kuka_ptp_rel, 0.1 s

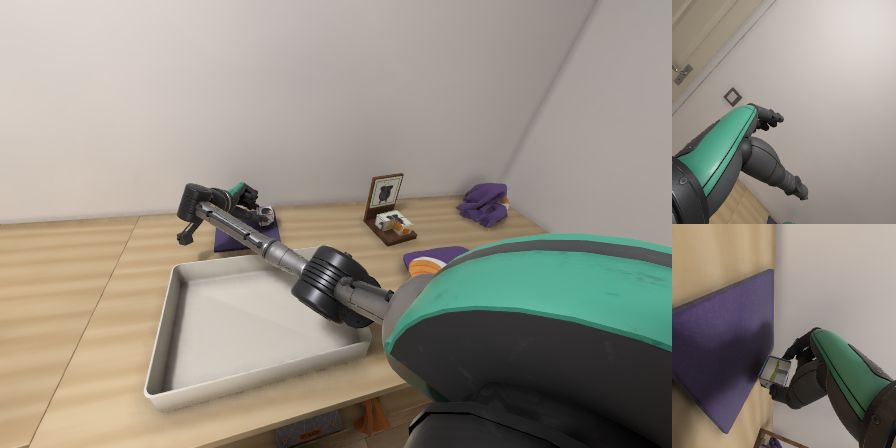R joints 58 16 -29 53 -30 -84 14, 655 -409 855, -29 -76 -57, 93 -36 0, 22, tips 15 21 124, 15 71 125, 6 45 63, -10 43 56, -22 42 51. L joints 58 50 -5 108 84 -46 76, 555 213 1337, 27 -96 3, -94 -28 -19, 96, tips 15 12 123, 21 -106 124, 4 -106 125, -13 -107 122, -28 -104 102. Torso joints 222. Base. Head -48 31. Camera 127 -67 1287, 49 -64 -59, -74 -66 11

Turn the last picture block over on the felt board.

R: PTP_REL {A1 -0.05, A2 -0.08, A3 -0.29, A4 -0.24, A5 -0.30, A6 0.08, A7 0.22}
R: GRIP(6.8)
